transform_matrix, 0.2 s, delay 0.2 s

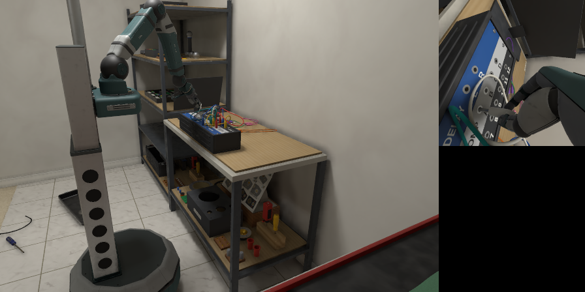R 534 221 948, 50 -26 -83, 43 90 -3, 1, tips 15 35 124, 16 58 125, 6 45 63. Base. Camera -73 -1338 1339, 40 85 -35, 91 -42 0
matrix: -0.752 0.432 0.498 0.534 0.342 0.902 -0.264 0.221 -0.563 -0.028 -0.826 0.948; gripper: 0.001; thumb: 0.015 0.035 0.124; index: 0.016 0.058 0.125; middle: 0.006 0.045 0.063
base: 0.000 0.000 0.000

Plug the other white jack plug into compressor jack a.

matrix: -0.753 0.431 0.498 0.534 0.342 0.902 -0.263 0.221 -0.563 -0.028 -0.826 0.946; gripper: 0.000; thumb: 0.020 0.061 0.113; index: 0.021 0.034 0.113
base: 0.000 0.000 -0.001
